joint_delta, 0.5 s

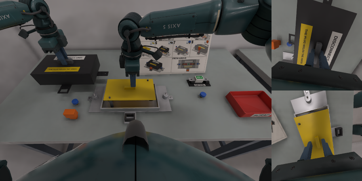R joints 105 11 -106 89 -74 79 -16, 445 11 119, -1 -1 -100, -100 -1 1, 32. L joints 103 45 -105 71 -79 87 -65, 559 333 138, 0 0 -100, 100 2 0, 16. Torso joints 401. Base. Head 0 50. Camera 107 0 458, 64 0 -77, 0 -100 0

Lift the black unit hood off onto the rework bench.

R494477502481497496505500 L425475505292495465323492 B500500500
